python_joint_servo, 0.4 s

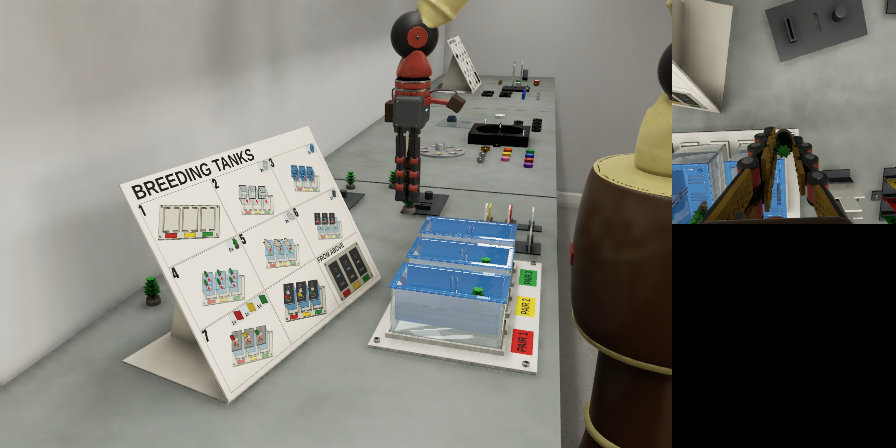R joints -18 8 34 99 -1 38 18, 513 154 138, 0 -1 -100, 0 -100 1, 19. Torso joints 277. Base. Camera 299 1265 479, 29 -89 -34, -95 -31 -1
arm.servo_j([-0.311, 0.141, 0.602, 1.731, -0.013, 0.666, 0.321])
arm.gripper.move(0.019)
torso.move(0.277)
base.move(0.000, 0.000, 0.000)

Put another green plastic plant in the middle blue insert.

arm.servo_j([-0.522, 0.092, 0.569, 1.745, 0.013, 0.732, 0.513])
arm.gripper.move(0.010)
